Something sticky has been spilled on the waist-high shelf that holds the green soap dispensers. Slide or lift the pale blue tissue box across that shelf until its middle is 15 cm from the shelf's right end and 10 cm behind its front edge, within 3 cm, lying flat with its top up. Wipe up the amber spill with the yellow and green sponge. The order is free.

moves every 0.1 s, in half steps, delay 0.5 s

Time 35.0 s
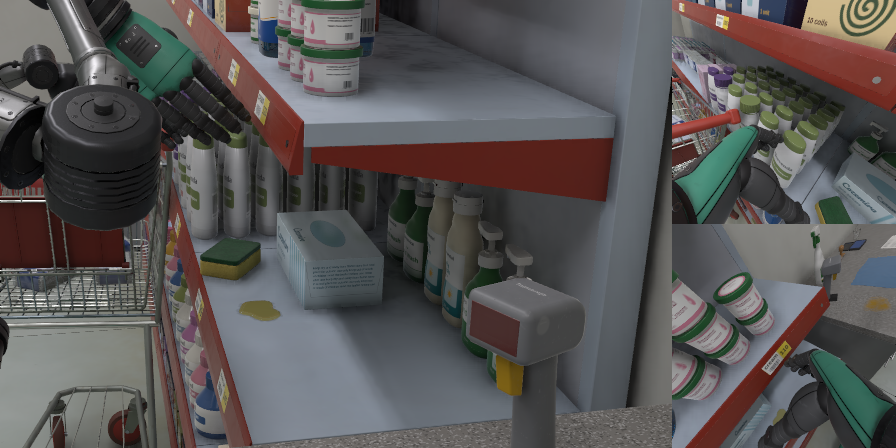C518 R465559532540558571565536433096t515488623i521606624m504606625r487607622l472604602e454554444 L432598635571566477473496404096t515512623i521394624m504394625r487393622l472396602e313588594

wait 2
Li501500500r500511501l500502501
Li502500500m501500500r500542494l502524507
Lm502500500r502564467l506554496
Lr503552448l507562468
Li501500500r502525456l504538454
Ll502512462
Lr500500495l500500484
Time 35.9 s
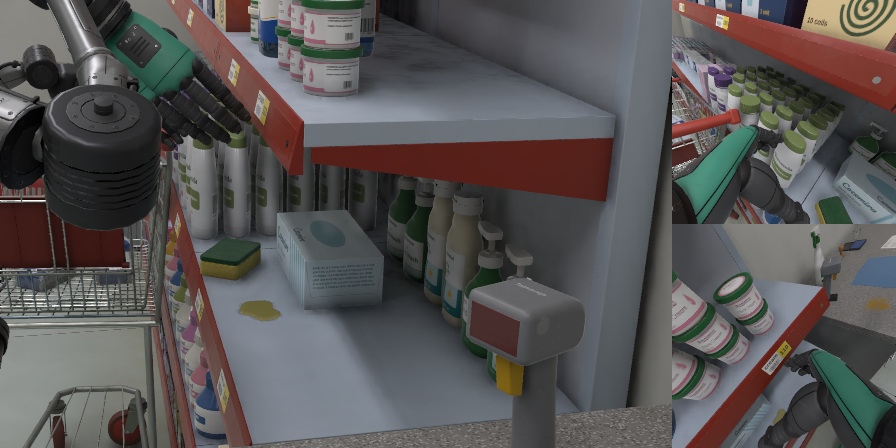C518 R465559532540558571565536433096t515488623i521606624m504606625r487607622l472604602e454554444 L432598635571566477473496404096t515512623i521394624m504394625r487395622l472396603e313588594

Li500502501r500499495l501500494
L493506496506506501500t500495501i500506501m500505500
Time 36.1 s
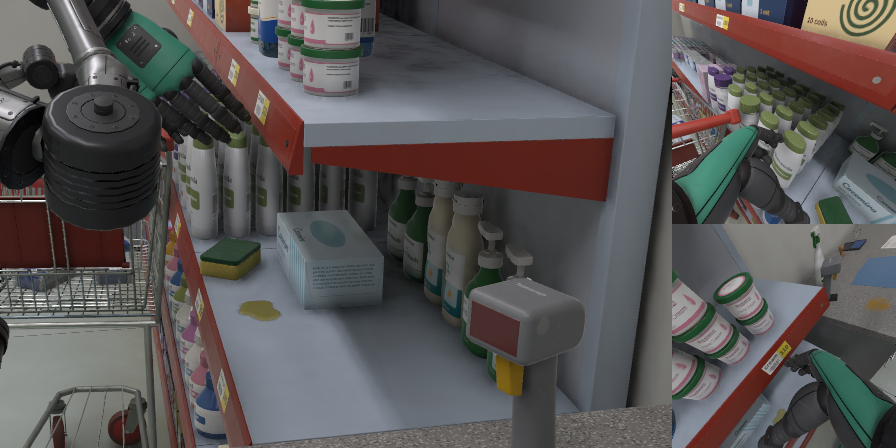C518 R465559532540558571565536433096t515488623i521606624m504606625r487607622l472604602e454554444 L432598635571566477473496404096t515512623i523395624m505394625r488449604l476436606e313588594

L482518491516518504500
L475528485525530506500t500496501m500505500
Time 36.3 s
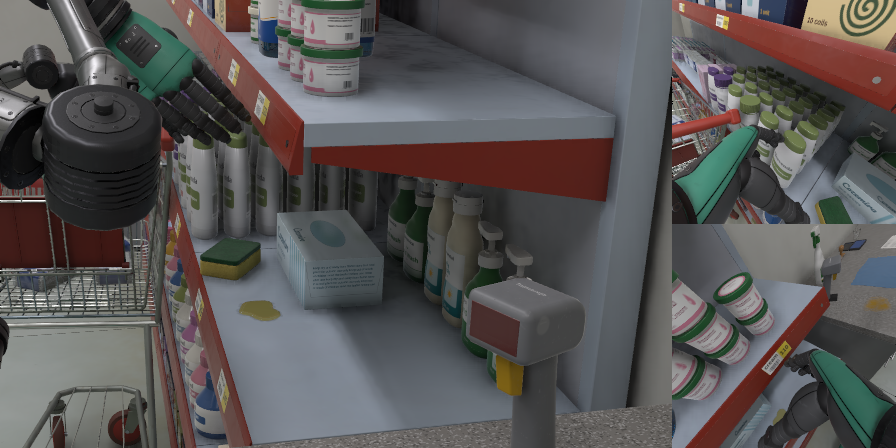C518 R465559532540558571565536433096t515488623i521606624m504606625r487607622l472604602e454554444 L432598635571566477473496404096t515512623i523395624m506394625r490461572l478462570e313588594

L474532479532536510500t500495501i500501500m500501500
L482532473536540511500t500498500m500502500
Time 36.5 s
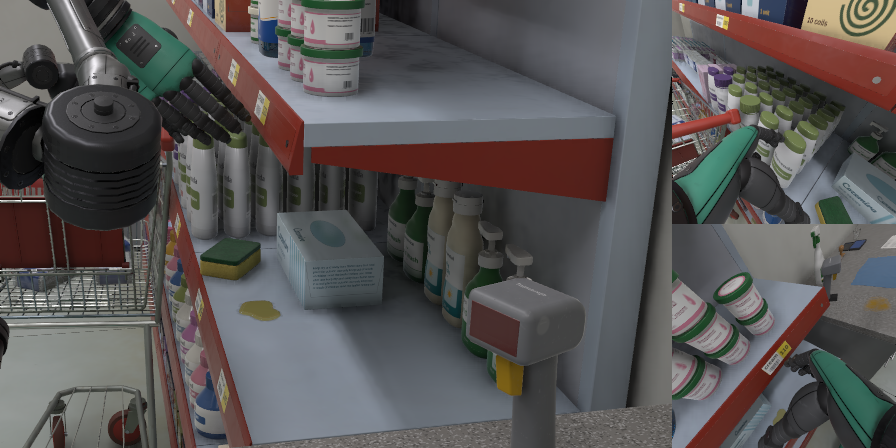C518 R465559532540558571565536433096t515488623i521606624m504606625r487607622l472604602e454554444 L432598635571566477473496404096t515512623i524395624m506394625r490461570l479462561e313588594

L491532469538540512500t500499500
L502528468540540512500e491474520
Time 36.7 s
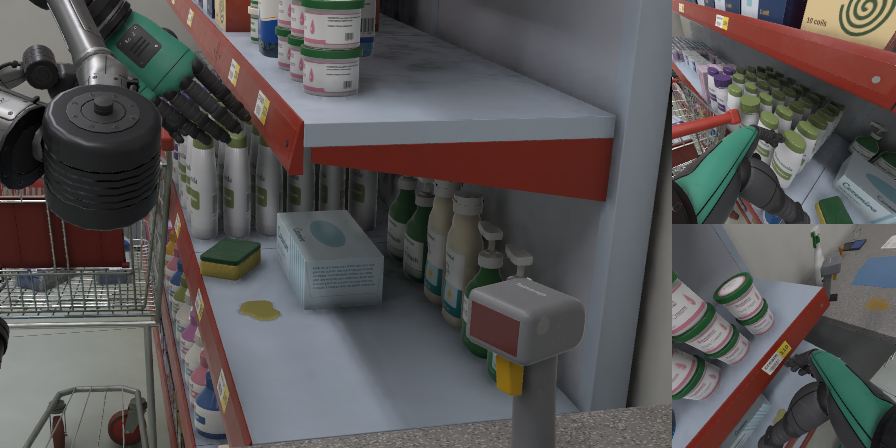C518 R465559532540558571565536433096t515488623i521606624m504606625r487607622l472604602e454554444 L432599634571567477472497404096t515511623i524397625m506395625r490460567l479461560e313588594

L511524466540538514500
L519520464542536515500
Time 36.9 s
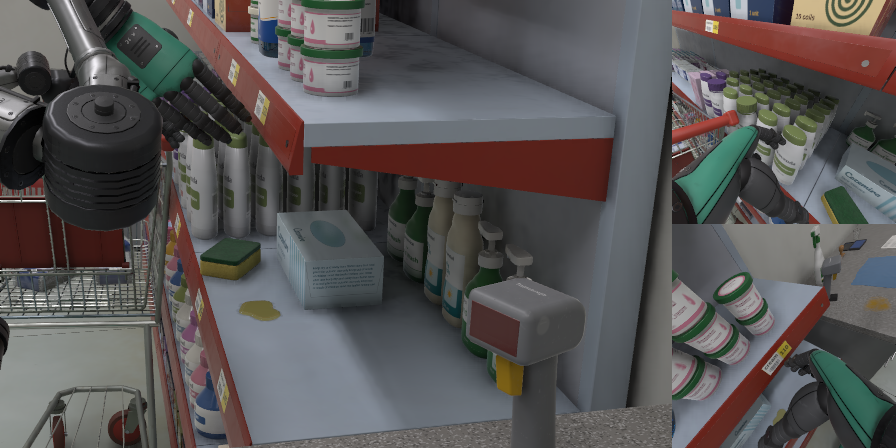C518 R465559532540558571565536433096t515488623i521606624m504606625r487607622l472604602e454554444 L429602633567570476462504407093t515508624i524401625m506399625r490460567l479461559e308583594

L526518461542536515500
L534516461542536515500
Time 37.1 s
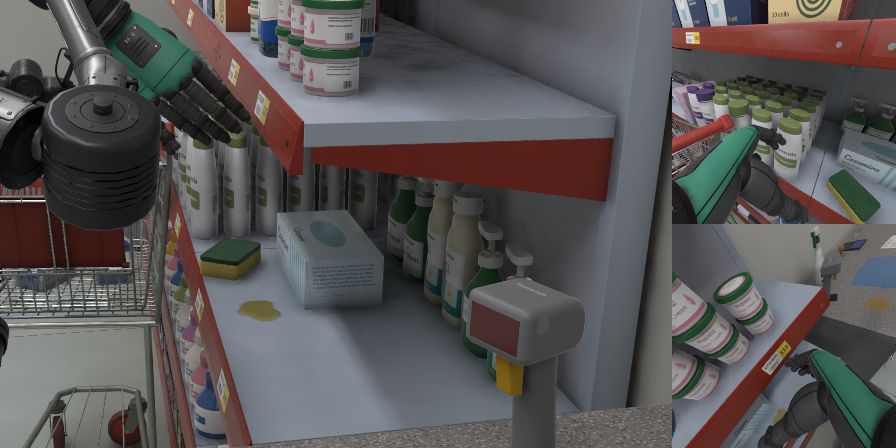C518 R465559532540558571566536433096t515488623i521606624m504606625r487607622l472604602e454554444 L427605630560576477449514415090t515505625i524401625m506399625r490460566l479461559e304577596

L541516461541536517500
L547516462541536517500
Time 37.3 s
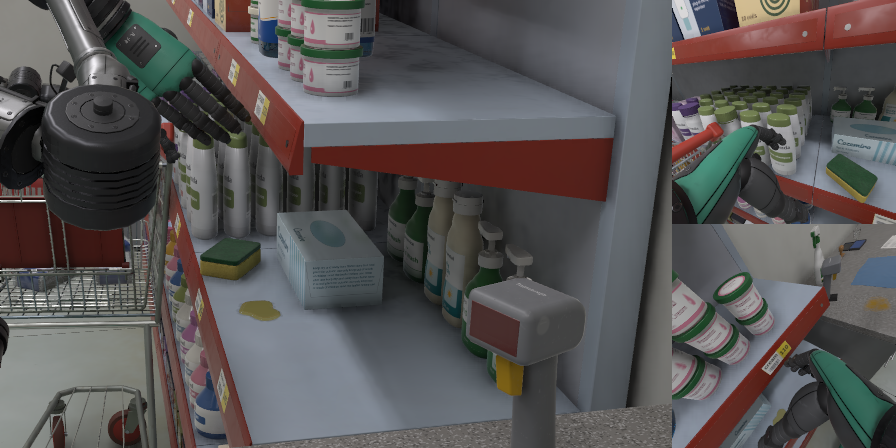C518 R465559532540558571565536433096t515488623i521606624m504606625r487607622l472604602e454554444 L427609626552583481434525429090t515506624i524401626m506400625r490460566l479461559e303573600

L551514461543534517500
L553514462543534517500
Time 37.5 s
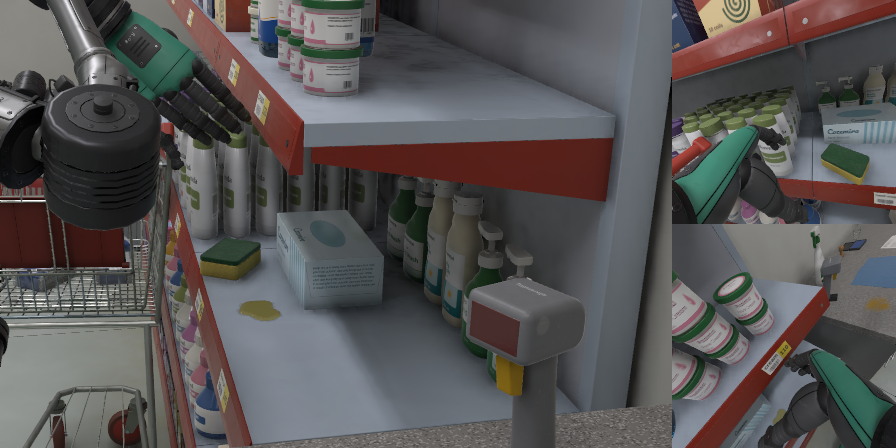C518 R465559532540558571565536433096t515488623i521606624m504606625r487607622l472604602e454554444 L428611624547587486427530439090t515506624i524401626m506400625r490460566l479461559e304573602

L556516465543534519500
L558518467542532521500
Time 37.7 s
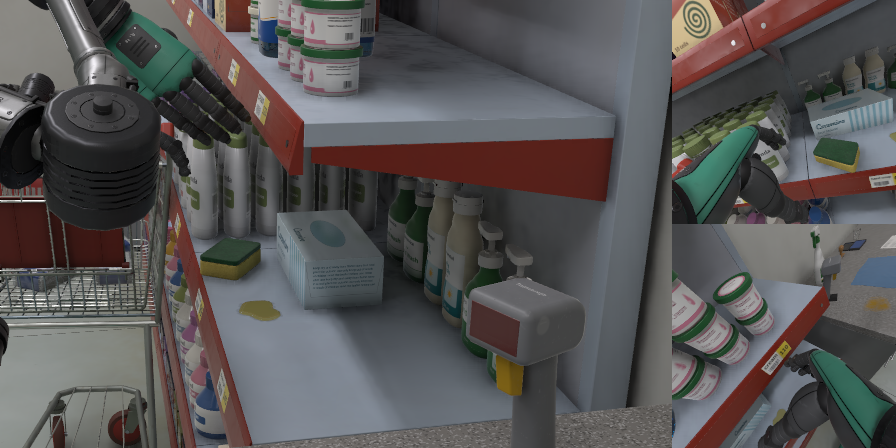C518 R465559532540558571565536433096t515488623i521606624m504606625r487607622l472604602e454554444 L432614619539592496416534458090t515506624i524401626m506400625r490460566l479461559e309574610

L561518470542532521500
L560520474540532520500
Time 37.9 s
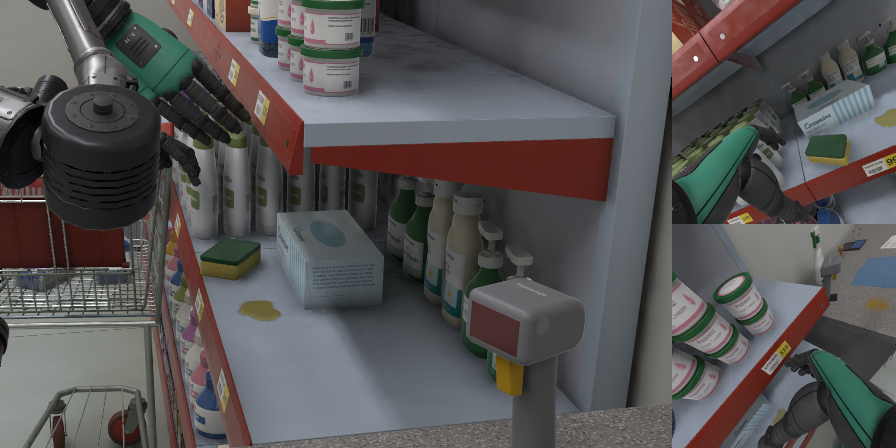C518 R465559532540558571565536433096t515488623i521606624m504606625r487607622l472604602e454554444 L436615616535594503411534470090t515506624i524401626m506400625r490460566l479461559e312574613

L560522476538530522500
L551520478532526520500
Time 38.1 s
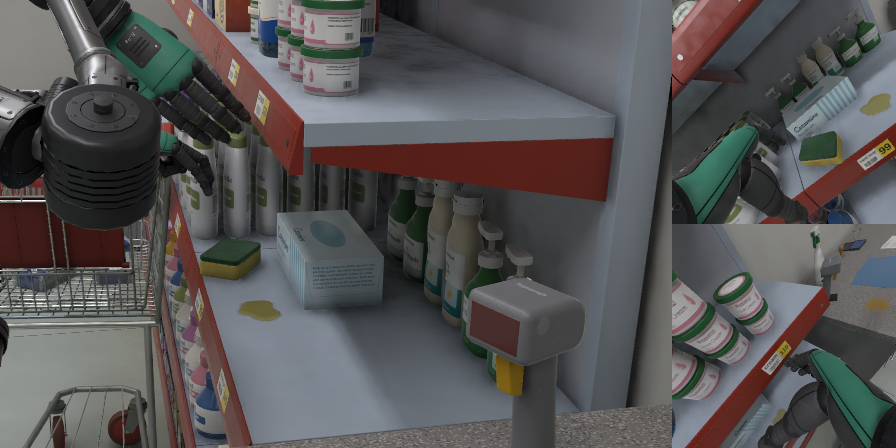C518 R465559532540558571565536433096t515488623i521606624m504606625r487607622l472604602e454554444 L442617612529594516405531491090t515506624i524401626m506400625r490460566l479461559e325576624

L539516483525520515500
L523510489515514508500
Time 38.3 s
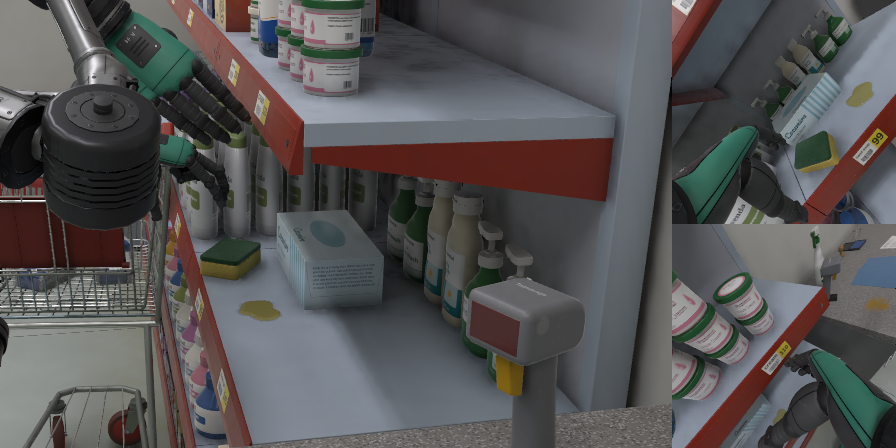C518 R465559532540558571565536433096t515488623i521606624m504606625r487607622l472604602e454554444 L447619610525593525403526502090t515506624i524401626m506400625r490460566l479461559e331576627

L510504494505506503500
L502500499
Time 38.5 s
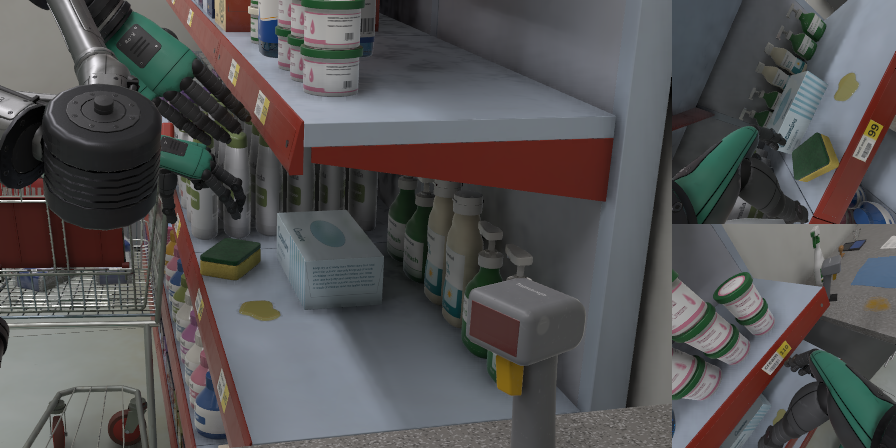C518 R465559532540558570565536433096t515488623i521606624m504606625r487607622l472604602e454554444 L453621608522590537403517517090t515506624i524401626m506400625r490460566l479461559e342578630

hold
hold
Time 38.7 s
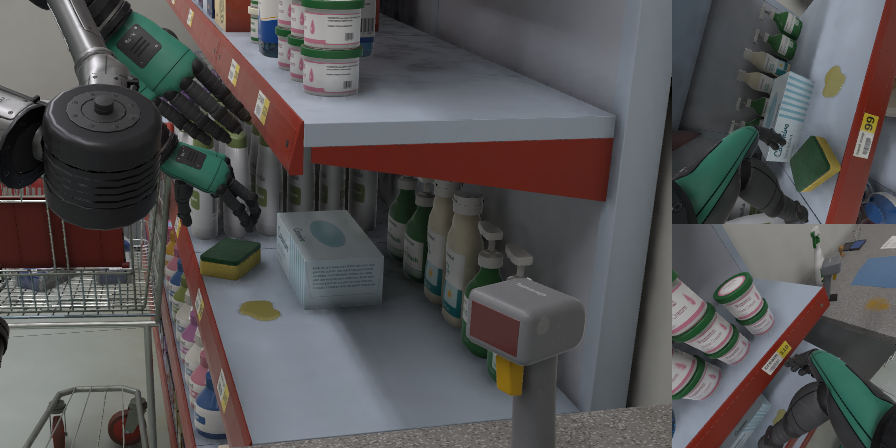C518 R465559532540558570565536433096t515488623i521606624m504606625r487607622l472604602e454554444 L459623606518587546404506527090t515506624i524401626m506400625r490460566l479461559e351581630

L502528507t500497500i500502500m500503500
L505556514t500493501i500503500r500500499
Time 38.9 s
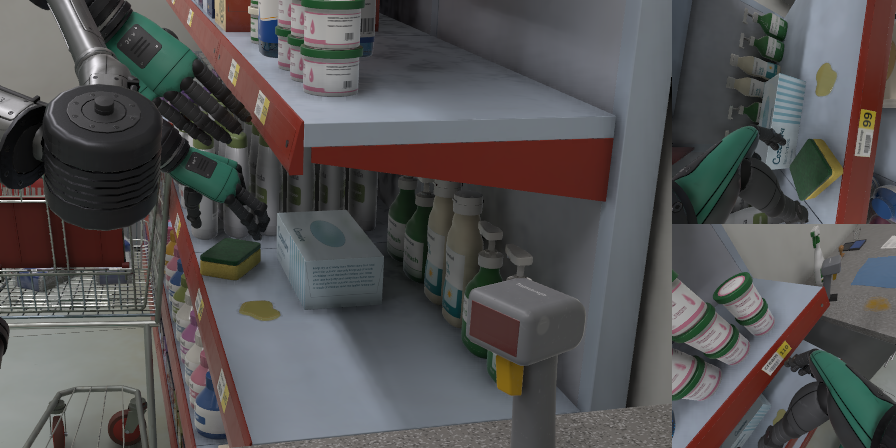C518 R465559532540558571565536433096t515488623i521606624m504606625r487607622l472604602e454554444 L461624605518584551405501532090t515506624i524401626m506400625r490460566l479461559e355583629

L505566512t500498500i500501500
L504552507500502500500
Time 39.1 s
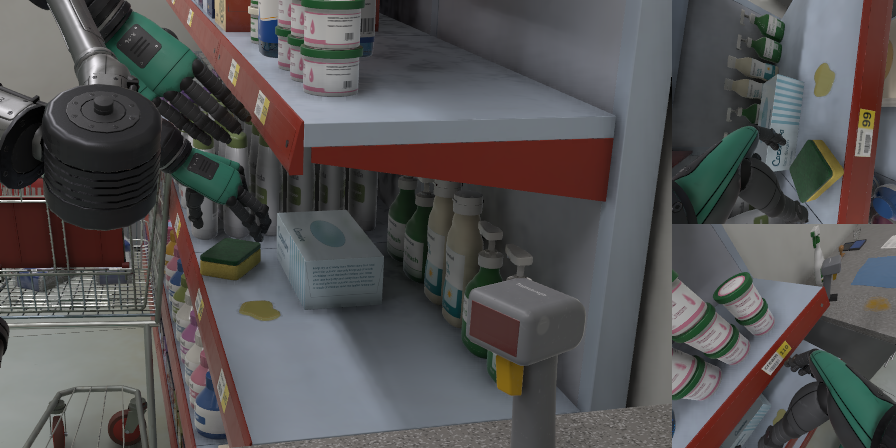C518 R465559532540558571565536433096t515488623i521606624m504606625r487607622l472604602e454554444 L462624605518584551406500533090t515506624i524401626m506400625r490460566l479461559e356584628

L501530502
L500512502
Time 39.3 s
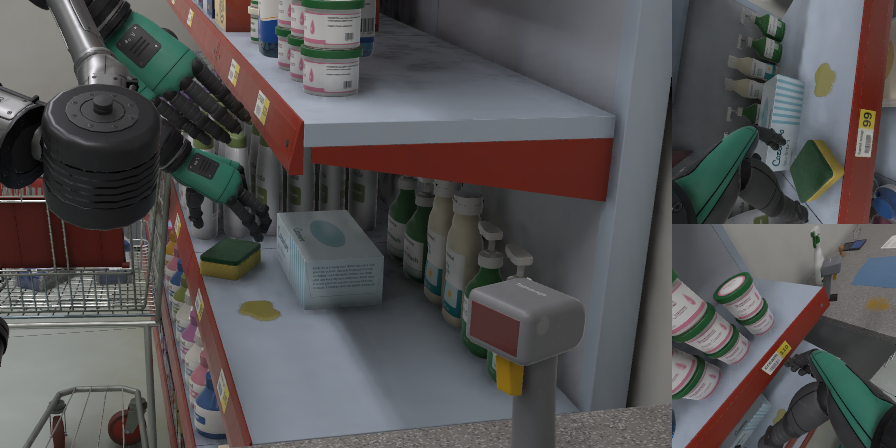C518 R465559532540558571565536433096t515488623i521606624m504606625r487607622l472604602e454554444 L462624605518584551406500533090t515506624i524401626m506400625r490460566l479461559e356584628

hold
hold
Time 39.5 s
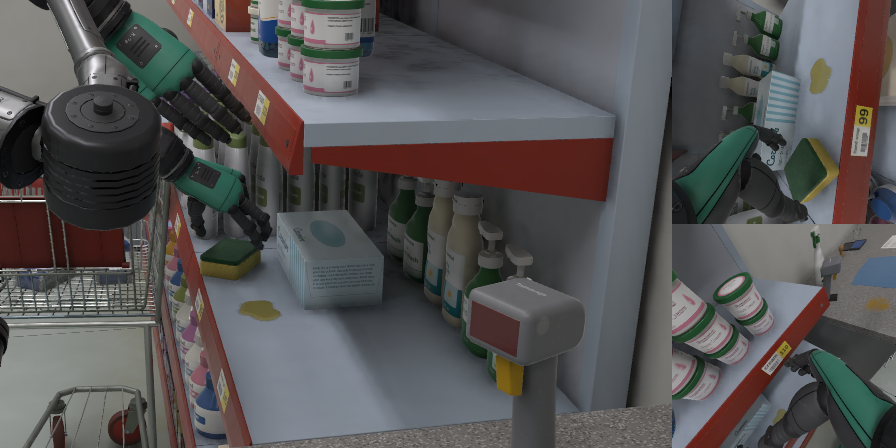C518 R465559532540558571565536433096t515488623i521606624m504606625r487607622l472604602e454554444 L462632606518584551406500533083t515502625i523404626m506403625r490460566l479461559e355585627

L500500500t500497500i500502500m501503500
L500502500t500492500i500508500m501508500
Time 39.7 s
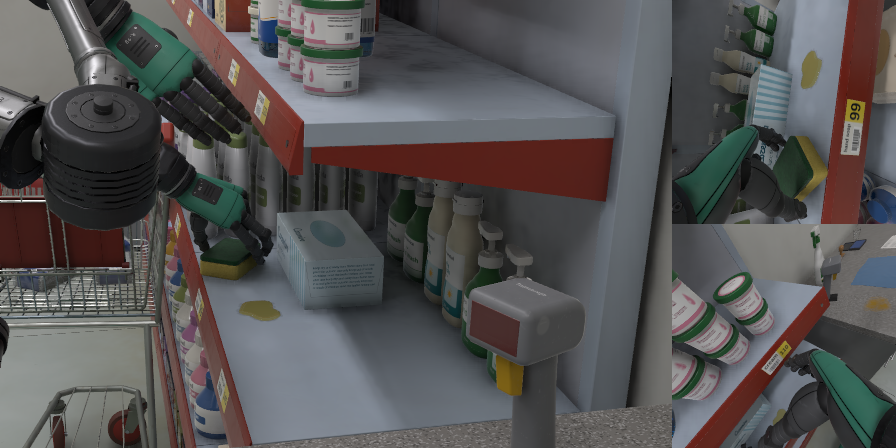C518 R465559532540558571565536433096t515488623i521606624m504606625r487607622l472604602e454554444 L463636607518584550406500533084t515502625i524403626m506403625r490460566l479461559e355586626

Lt500488500i500511500m500512500
Lt500489500i500511500m500512500
